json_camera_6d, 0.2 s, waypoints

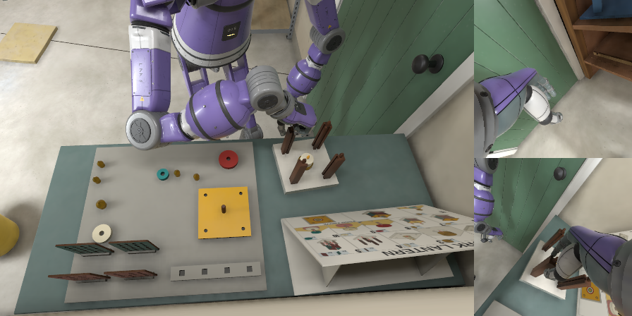R 150 -73 738, -3 47 88, 99 -10 9, 19, tips 15 23 124, 15 70 126, 6 44 74, -10 41 66. L 295 -125 1317, -10 44 89, -96 -26 2, 40, tips 15 -19 124, 21 -74 125, 4 -74 125, -12 -75 122. Base. Camera 1572, 2 -46 -89
{"right": {"position": [0.150, -0.073, 0.738], "rotation": [-0.135, -0.877, 0.460, 0.990, -0.104, 0.092], "gripper": 0.019, "thumb": [0.015, 0.023, 0.124], "index": [0.015, 0.070, 0.126], "middle": [0.006, 0.044, 0.074], "ring": [-0.010, 0.041, 0.066]}, "left": {"position": [0.295, -0.125, 1.317], "rotation": [-0.244, 0.857, -0.453, -0.964, -0.264, 0.020], "gripper": 0.040, "thumb": [0.015, -0.019, 0.124], "index": [0.021, -0.074, 0.125], "middle": [0.004, -0.074, 0.125], "ring": [-0.012, -0.075, 0.122]}, "base": [0.000, 0.000, 0.000]}

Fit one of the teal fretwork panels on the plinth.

{"right": {"position": [0.151, -0.078, 0.729], "rotation": [-0.135, -0.877, 0.460, 0.990, -0.104, 0.092], "gripper": 0.019, "thumb": [0.015, 0.022, 0.124], "index": [0.015, 0.070, 0.126], "middle": [0.006, 0.044, 0.074], "ring": [-0.010, 0.041, 0.066]}, "left": {"position": [0.295, -0.125, 1.317], "rotation": [-0.244, 0.857, -0.453, -0.964, -0.264, 0.020], "gripper": 0.040, "thumb": [0.015, -0.019, 0.124], "index": [0.021, -0.074, 0.125], "middle": [0.004, -0.075, 0.125], "ring": [-0.012, -0.075, 0.122]}, "base": [0.000, 0.000, 0.000]}
